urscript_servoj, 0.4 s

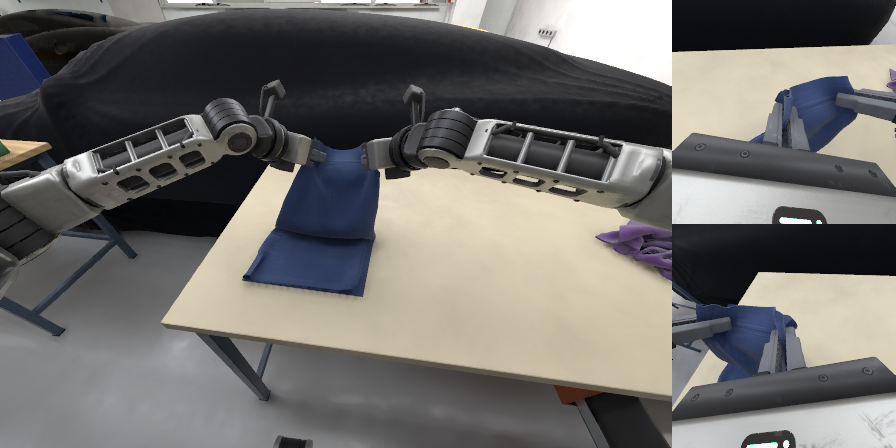R joints 87 32 -88 99 45 -48 58, 596 -17 420, 73 43 -54, 47 -88 -7, 8. L joints 73 43 -69 100 58 -47 30, 599 96 420, 69 -48 -54, -53 -84 7, 7. Torso joints 398. Base. Head 6 43. Camera 123 8 666, 73 7 -68, 10 -100 0
servoj([1.5185, 0.5610, -1.5330, 1.7263, 0.7935, -0.8315, 1.0043]) # right
rq_move(237) # right
servoj([1.2778, 0.7555, -1.2060, 1.7483, 1.0113, -0.8242, 0.5273]) # left
rq_move(240) # left
set_torso([0.398])
set_base([0.000, 0.000, 0.0000])
set_head([0.0994, 0.7502])

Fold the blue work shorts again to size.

servoj([1.5301, 0.4602, -1.5516, 1.4408, 0.9596, -0.7142, 0.7978]) # right
rq_move(240) # right
servoj([1.3136, 0.6194, -1.2143, 1.4613, 1.1279, -0.7839, 0.3333]) # left
rq_move(242) # left
